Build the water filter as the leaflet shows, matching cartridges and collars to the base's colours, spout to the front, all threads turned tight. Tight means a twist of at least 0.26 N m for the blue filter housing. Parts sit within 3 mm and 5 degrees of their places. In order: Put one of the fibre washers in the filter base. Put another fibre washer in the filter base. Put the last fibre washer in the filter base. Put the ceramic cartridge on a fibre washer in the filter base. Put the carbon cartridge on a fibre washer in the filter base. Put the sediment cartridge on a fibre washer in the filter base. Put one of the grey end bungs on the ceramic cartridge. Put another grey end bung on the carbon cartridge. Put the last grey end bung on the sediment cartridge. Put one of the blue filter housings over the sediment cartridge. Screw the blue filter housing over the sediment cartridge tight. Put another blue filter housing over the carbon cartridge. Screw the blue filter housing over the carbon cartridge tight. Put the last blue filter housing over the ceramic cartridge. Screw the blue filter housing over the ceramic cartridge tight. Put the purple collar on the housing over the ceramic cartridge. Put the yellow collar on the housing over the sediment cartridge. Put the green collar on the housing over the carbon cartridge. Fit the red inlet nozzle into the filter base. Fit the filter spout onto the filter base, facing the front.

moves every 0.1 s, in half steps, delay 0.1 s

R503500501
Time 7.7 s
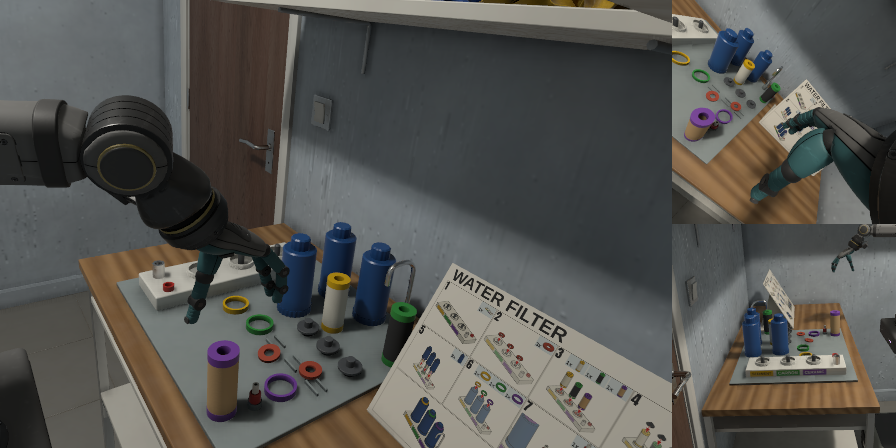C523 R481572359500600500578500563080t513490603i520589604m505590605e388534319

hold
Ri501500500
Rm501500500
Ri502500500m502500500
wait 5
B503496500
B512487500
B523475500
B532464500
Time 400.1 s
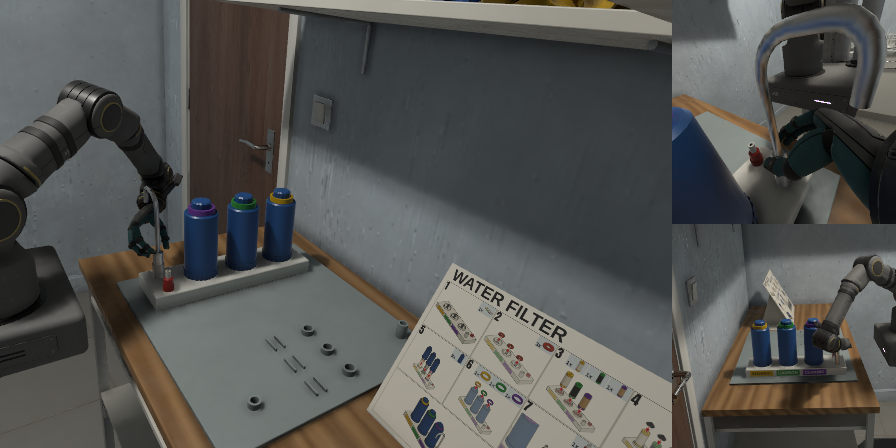C523 R415622478563562454440501420030t515519604i520560605m506564605e393545462

R484500509t499500500m500496500
R467500519m500497500
R448500531
R439500535
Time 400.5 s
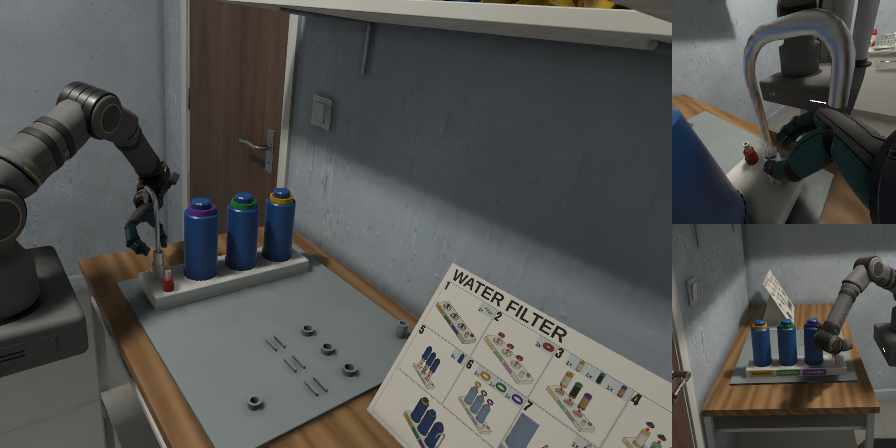C523 R412622480563562454440501420030t513518604i520561605m506561605e392546463

R436500538
R434498539t499496500i500503500m500504500
R434494535501498502500i500504500
R430484525502498506500e465506509
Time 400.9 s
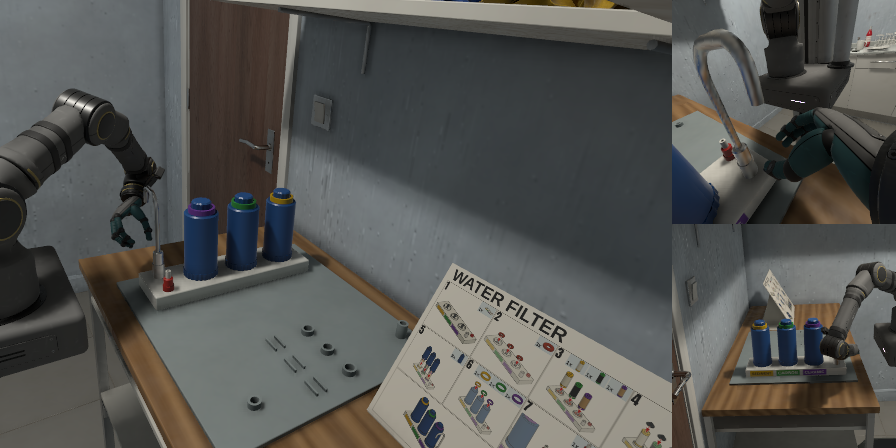C523 R400622487563562454440501420032t513517604i520562605m506562605e388550466

R431460497506496508500t500498500
R438434468509498511500e491426463
R454416439506508508500e528412442
R472410420501518502500t500497500i500503500m500503500e559424435
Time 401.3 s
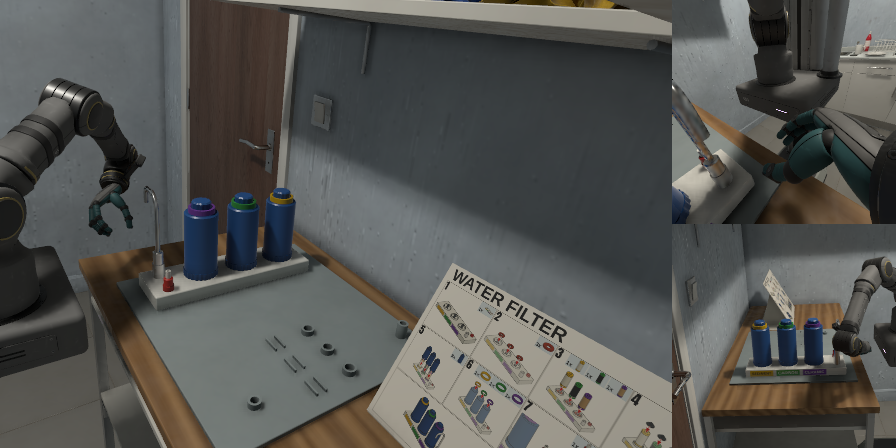C523 R388615487561567457442501419037t513514604i520565605m506564605e383546465

R484410411496520495500t500491500i500508500m500508500e569436431
R490414411494512492500t500486500i500513500m500513500e561444430
R492422414494500492500t500483500i500517500m500517500e541448433
R493430423493492494500t500482499i500516500m500518500e524454440
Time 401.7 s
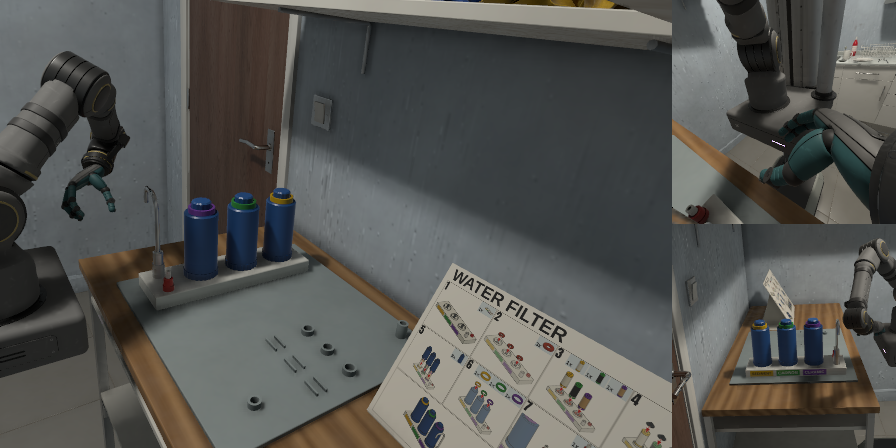C523 R385600472559565451435502424057t513505605i520574605m506574605e393533453

R493444438494490496500i500511499e516464450
R496458454497490497500i500506499e512476462
R497474473e509488476
R501488487
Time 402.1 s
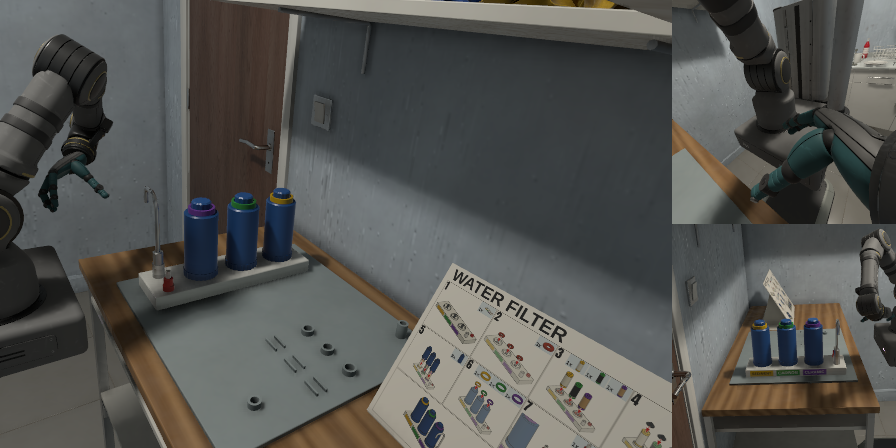C523 R383590462563562454440502420080t513490603i520589604m506589605e396526444

hold
hold
hold
hold
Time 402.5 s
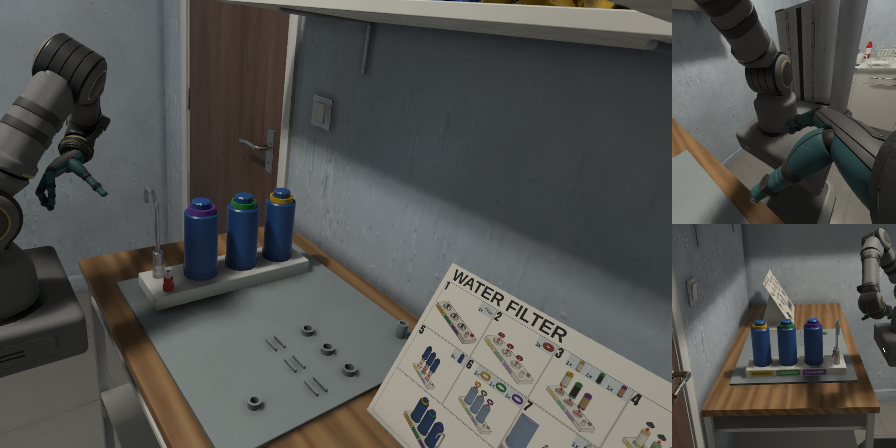C523 R383589461564562454440502420080t513490603i520590604m506589605e397526442

hold
hold
hold
hold
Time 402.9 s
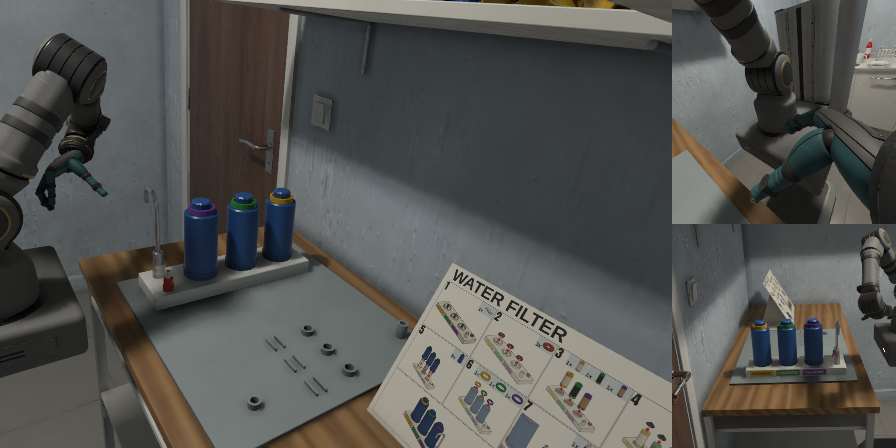C523 R383589461564562454440502420080t513490603i520590604m506589605e397526442

done
